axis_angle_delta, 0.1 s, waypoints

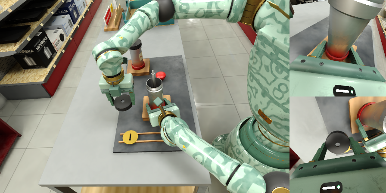R 623 -224 882, 0 0 -100, -93 36 0, 71. L 491 -221 806, -2 -93 -36, -100 2 0, 70. Base. Camera 622 243 1383, -12 -67 -73, -94 31 -12

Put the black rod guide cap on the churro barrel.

right position: -0.2 -0.2 2.5; rotation: 0.03 0.01 1.00 12.7; gripper: 5.9
left position: 0.0 0.1 -0.2; rotation: 0.62 0.78 0.09 0.7; gripper: 5.9
base: 0.0 0.0 0.0
